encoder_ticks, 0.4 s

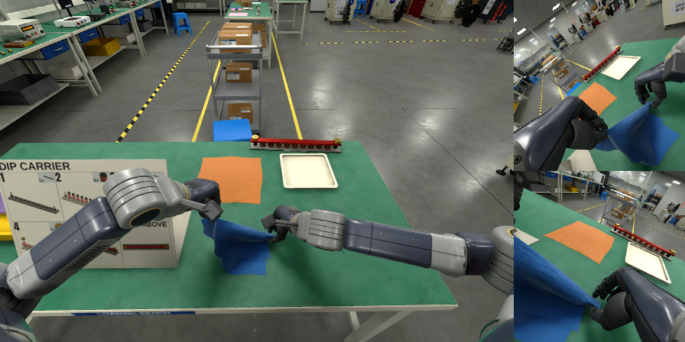R joints 44 70 -106 112 32 -58 86, 457 -48 50, -2 30 -95, 100 5 0, 20, tips 15 29 124, 22 61 127, 4 67 126, -13 66 123, -29 66 111. L joints 49 61 -73 124 46 -87 44, 436 104 169, 4 -10 -99, -95 30 -7, 0, tips 15 -40 125, 22 -52 126, 4 -50 126, -13 -47 121, -27 -49 110. Torso joints 527. Base. Head 0 43. Camera 116 0 613, 73 0 -68, 0 -100 0
2550,2844,845,3319,2410,1385,3030,20,15,29,124,22,61,127,4,67,126,-13,66,123,-29,66,111,2610,2739,1219,3463,2575,1064,2544,0,15,-40,125,22,-52,126,4,-50,126,-13,-47,121,-27,-49,110,527,0,0,2048,2048,2537

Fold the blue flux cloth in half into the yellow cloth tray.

2550,2843,844,3319,2409,1386,3029,40,15,20,125,21,74,125,4,75,125,-12,74,121,-27,76,110,2610,2739,1218,3463,2575,1064,2544,0,17,-61,117,20,-38,121,5,-44,122,-13,-47,121,-27,-49,110,527,0,0,2048,2049,2537
